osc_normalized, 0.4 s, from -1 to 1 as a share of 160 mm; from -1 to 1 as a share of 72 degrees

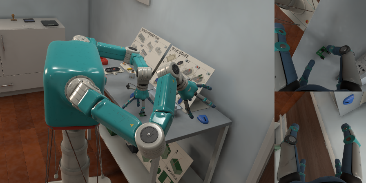R 522 -314 270, 77 -5 -64, 60 38 70, 126, tips 0 -73 123, 72 0 123, 0 72 123, -72 0 123. L 361 7 44, 1 1 -100, -4 100 1, 47, tips 0 30 123, 96 0 108, 0 -30 123, -93 0 111. Base. Camera -8 -1124 795, 25 84 -48, 97 -24 10

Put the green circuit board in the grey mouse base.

[0.000, 0.000, 0.000, 0.000, 0.000, 0.000, -1.00, 0.000, 0.000, 0.000, 0.000, 0.000, 0.000, 0.000, 0.000, 0.000, 0.000, 0.000, 0.000, 0.013, -0.044, -0.053, 0.000, 0.000, 0.000, 0.26, 0.000, 0.000, 0.000, 0.000, 0.000, 0.000, 0.000, 0.000, 0.000, 0.000, 0.000, 0.000, 0.000, 0.000, 0.000]
